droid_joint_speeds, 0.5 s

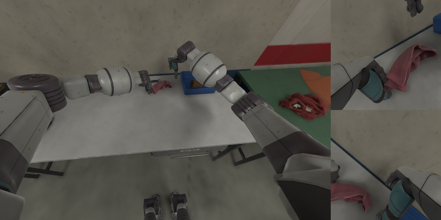R joints 70 28 -48 78 36 -67 26, 902 -148 951, 4 1 -100, 99 16 4, 90, tips 21 3 153, 30 113 154, 6 113 154. L joints 91 26 -102 79 39 -56 83, 845 65 821, 2 -1 -100, -99 -12 -1, 16, tips 21 -36 154, 30 -73 155, 6 -73 155. Torso joints 522. Base. Head -6 54. Camera 156 -7 1486, 58 -6 -81, -10 -100 0

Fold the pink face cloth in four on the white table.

[0.00, 0.00, 0.00, 0.00, 0.00, 0.00, 0.00, 0.25, 0.000, 0.000, 0.000, 0.000, 0.000, 0.000, 0.000, 0.000, 0.000, 0.00, 0.00, 0.00, 0.00, 0.00, 0.00, 0.00, 1.00, 0.000, -0.016, 0.000, 0.000, 0.019, 0.000, 0.000, 0.016, 0.000, 0.000, 0.000, 0.000, 0.000, 0.00, 0.00]
